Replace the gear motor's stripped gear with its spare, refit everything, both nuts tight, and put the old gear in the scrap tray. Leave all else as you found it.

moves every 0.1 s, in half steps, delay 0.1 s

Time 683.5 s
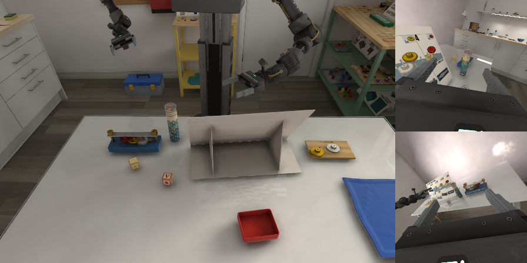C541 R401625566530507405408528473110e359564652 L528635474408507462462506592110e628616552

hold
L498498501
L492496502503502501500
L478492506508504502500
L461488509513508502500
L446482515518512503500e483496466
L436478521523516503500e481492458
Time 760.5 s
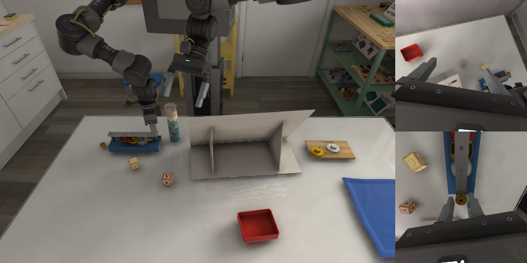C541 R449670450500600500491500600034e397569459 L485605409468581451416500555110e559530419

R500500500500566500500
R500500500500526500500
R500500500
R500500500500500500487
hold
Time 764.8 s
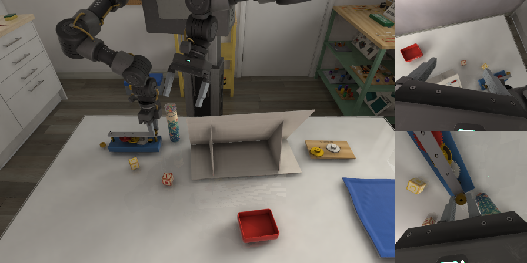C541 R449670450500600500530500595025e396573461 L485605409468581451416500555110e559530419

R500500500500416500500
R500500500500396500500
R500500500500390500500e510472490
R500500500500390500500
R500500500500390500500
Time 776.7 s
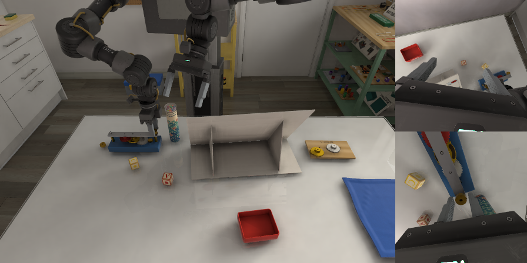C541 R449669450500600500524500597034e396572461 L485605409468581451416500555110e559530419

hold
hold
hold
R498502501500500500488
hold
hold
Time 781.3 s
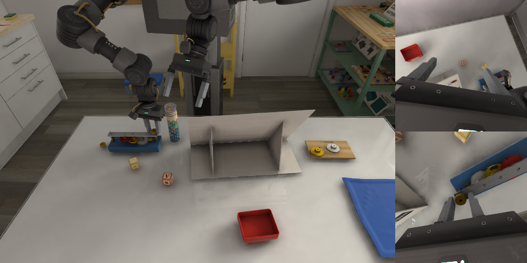C541 R449669451500600500406500533034e401562457 L485605409468581451416500555110e559530419

R497502499500594500500
R498500501500598500500
R498500501500598500500
R500500500500592500500e494518506
R500500500500558500500
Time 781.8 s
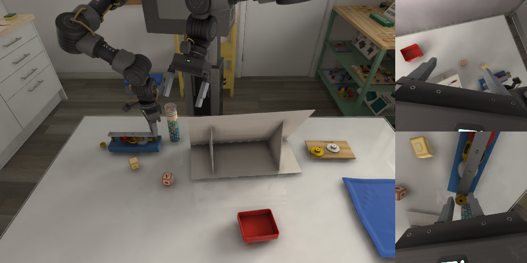C541 R449669450500600500461500592034e398567459 L485605409468581451416500555110e559530419

R503500501500522500500
hold
R500500500500500500488
hold
hold
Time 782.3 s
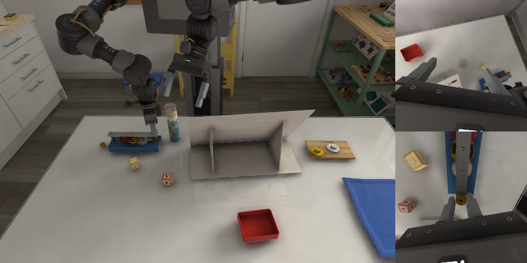C541 R449670450500600500478500598025e397568459 L485605409468581451416500555110e559530419

hold
R500500500500494500500
R501500502500460500496
R501500502500426500500
R500500500500406500500
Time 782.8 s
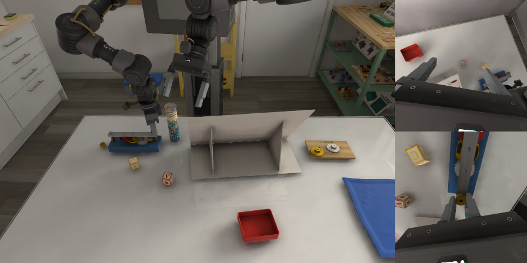C541 R449670450500600500461500592025e398568459 L485605409468581451416500555110e559530419

R500500500500402500500
R500500500500402500500e517472490
R501500502500408500500
R500498500500440500500
R498496501
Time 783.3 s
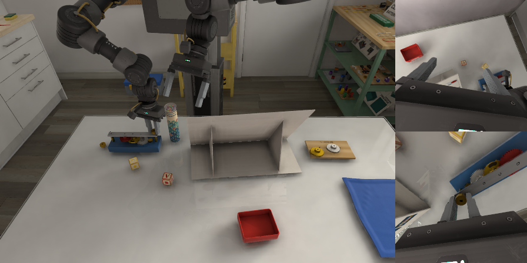C541 R449670450500600500406500534025e401562457 L485605409468581451416500555110e559530418

R498494501
hold
R500496500
hold
R500498500
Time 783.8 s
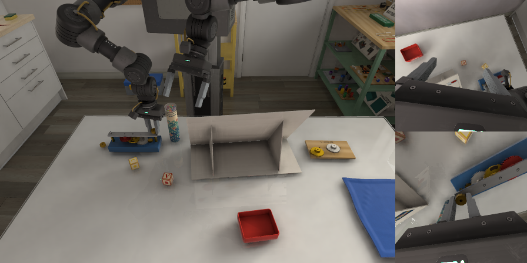C541 R449669450500600500405500530025e401561456 L485605409468581451416500555110e559530418

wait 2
R500490500
R500480500500506500500
R500470496500524500500
R499474487500544500500
R495498464500564500500
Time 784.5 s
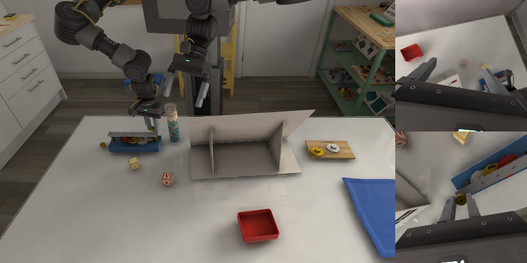C541 R449665450500600500407500536025e400559456 L485605409468581451416500555110e559530418

R495530443500578500500
R494558425500590500500
R493572419498594501500e533566504
R494574430498588501500e536566507
R497570451498578501500e536568511
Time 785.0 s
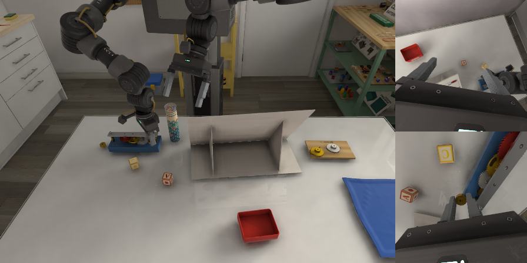C541 R447673435500600501452499588025e403569457 L485605409468581451416500555110e559530419

R497558474498556501500e526554513
R499544491498534501500
R499532498498516501500
R502522499
hold
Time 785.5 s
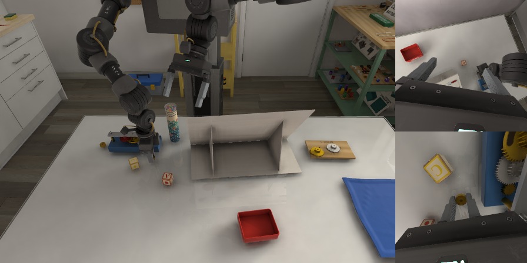C541 R446687428499600500495500600025e410581460 L485605409468581451416500555110e559530418

hold
hold
hold
R500500500499500498514
R500500500500500500509
R500500500500500500500
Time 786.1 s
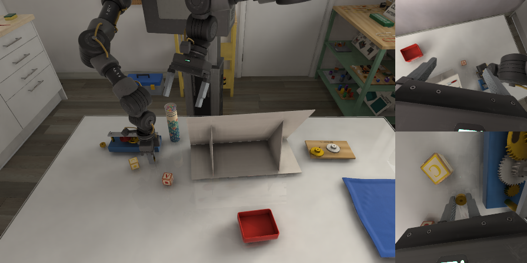C541 R447689428500600500495500600025e410582460 L485605409468581451416500555110e559530419

R501500502
R498496501
R500486500
R498466501
R496446505500502500500
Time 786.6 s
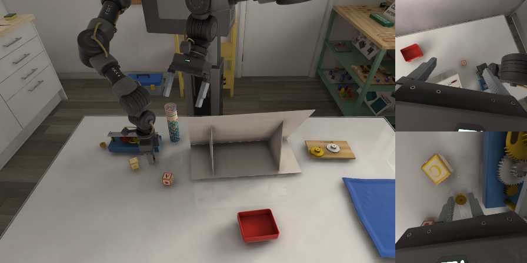C541 R447688428500600500495500600034e409581460 L485605409468581451416500555110e559530419

R482436517500504500504
R466436538502504499500
R449440555502506499497e417456513
R437442566500506500500
R436446569500506500500
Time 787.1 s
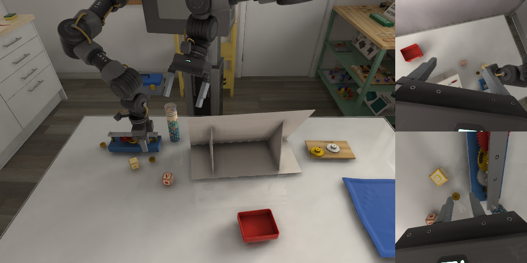C541 R440672435500600500498500600037e395571461 L485605409468581451416500555110e559530418

R438452565
R450468554503504501500
R461490541503504501500
R476510526503504501500
R487520514
